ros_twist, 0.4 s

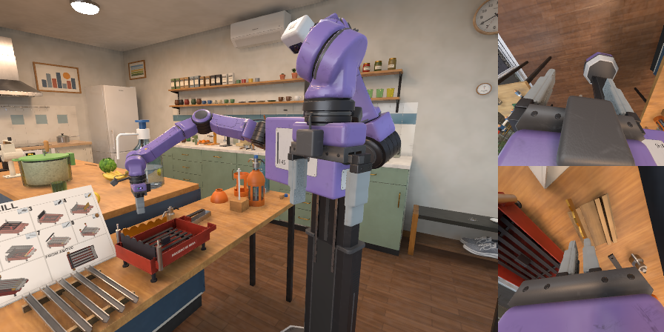R 542 -493 144, 0 0 -100, -4 -100 0, 14. L 447 381 406, 0 0 -100, 0 -100 0, 94. Base. Camera 748 620 540, -56 -81 -20, -82 57 -1

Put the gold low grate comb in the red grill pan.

right_twist: {linear: {x: -0.022, y: -0.077, z: -0.011}, angular: {x: 0.00, y: 0.01, z: 0.37}}
right_gripper: {position: 0.014}
left_twist: {linear: {x: 0.000, y: 0.000, z: 0.000}, angular: {x: 0.00, y: 0.00, z: 0.00}}
left_gripper: {position: 0.094}
cmd_vel: {linear: {x: 0.000, y: 0.000}, angular: {z: 0.000}}
